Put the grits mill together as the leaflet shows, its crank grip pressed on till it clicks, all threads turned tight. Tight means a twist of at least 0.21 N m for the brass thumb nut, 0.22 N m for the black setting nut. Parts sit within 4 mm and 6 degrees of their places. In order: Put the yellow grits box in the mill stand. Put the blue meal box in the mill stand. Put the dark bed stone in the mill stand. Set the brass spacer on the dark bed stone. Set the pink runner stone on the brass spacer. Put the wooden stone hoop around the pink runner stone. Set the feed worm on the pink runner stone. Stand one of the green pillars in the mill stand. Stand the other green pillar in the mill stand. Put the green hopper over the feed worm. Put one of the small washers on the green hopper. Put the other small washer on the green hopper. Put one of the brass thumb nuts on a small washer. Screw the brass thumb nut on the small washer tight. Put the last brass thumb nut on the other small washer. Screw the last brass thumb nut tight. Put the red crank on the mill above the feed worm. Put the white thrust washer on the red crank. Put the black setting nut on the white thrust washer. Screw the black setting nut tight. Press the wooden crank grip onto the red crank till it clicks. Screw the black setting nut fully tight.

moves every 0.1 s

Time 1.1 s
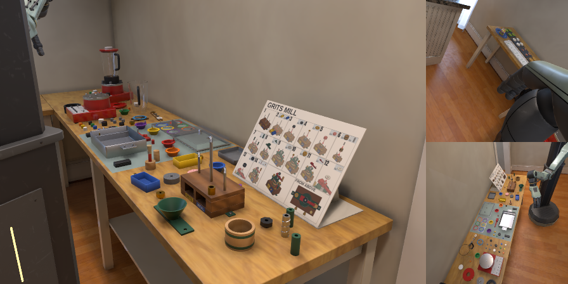C519 R333528585500600500414500550115t519487648i527625649m505626650r484626645e362511498

hold
hold
Ri501500500m501500500r500488501
Ri502500500m502500500r500451492
Ri503500500m502500500r502430465
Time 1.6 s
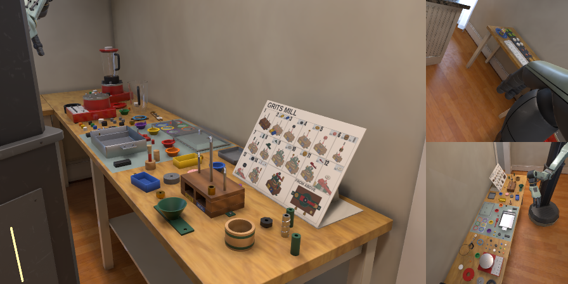C519 R333528585500600500414500550115t519487648i529625649m507626650r483590642e362511498

Rm502500500r503442438
Rr503474446
hold
hold
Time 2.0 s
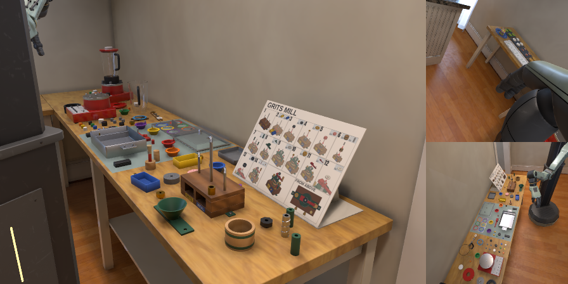C519 R333528585500600500414500550115t519487647i530625649m508626650r486548581e362511498

R500501498i500499500
R500506489500501500500t500504501i500494501m500496500
R500513479t500507501i500493501m500493500
R500520468500502500500t500508501i500494500m500490500
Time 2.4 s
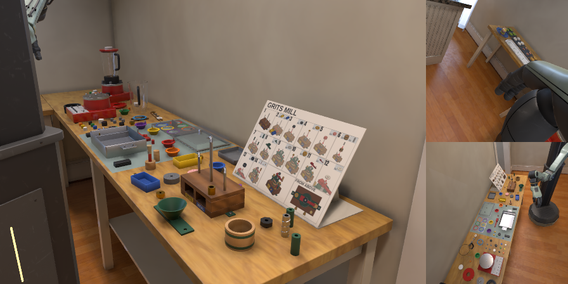C519 R333532579500600500414500551108t520493649i530618650m508620650r486548580e362516494

R501525460500503500500t500506500i500496500m500495500
R501528455500503500500t500502500i500499500m501500500
R501529454499503500500t500511501i500495501m500495500r500501498
R501529454499503500500t500502500i500499500m500498500r500500499
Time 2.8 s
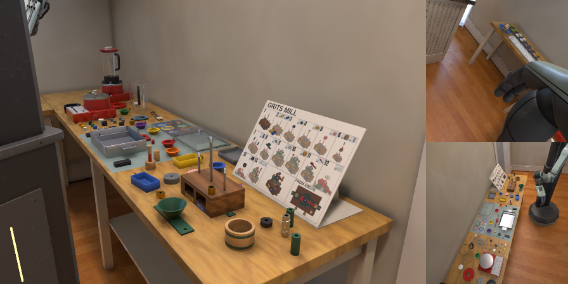C519 R334544559500600501417499556094t520501649i530613651m508614650r486549579e362533477

R501529454499503500500t500506501i500497500m500497500r500500499
R501530454499503500500t500496499i501501499m500501500r500500501
R501530454499503500500
R501529454499502500500
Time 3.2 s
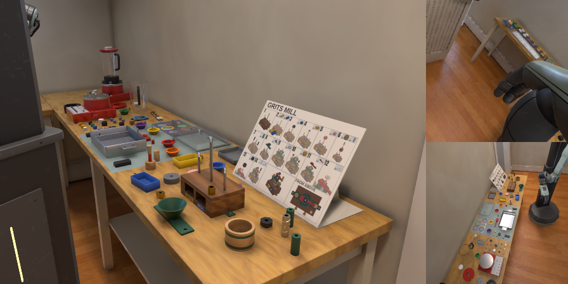C519 R335557539500600501420499559096t520499649i531614650m508614650r486548580e362546456

R501529454499502500500
R501529455499503500500
R501528456499503500500
R500525461499502499500
